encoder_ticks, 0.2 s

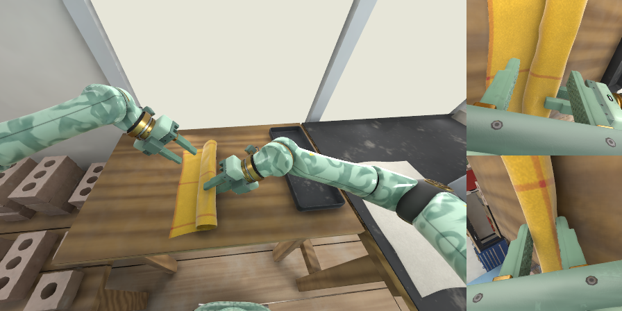R joints 72 30 -75 110 -110 55 -133, 442 65 33, -6 80 -60, 6 -60 -80, 27. L joints 89 54 -76 107 123 -76 74, 522 148 84, 6 -58 -82, 6 -81 58, 54. Torso joints 208. Base. Camera 204 1 438, 67 1 -74, 1 -100 0
2866,2386,1191,3295,793,2674,540,27,3061,2660,1185,3269,3451,1180,2893,54,208,0,0,2048

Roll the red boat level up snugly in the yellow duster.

2929,2353,1153,3294,734,2742,606,22,3068,2673,1189,3268,3472,1165,2886,54,208,0,0,2048
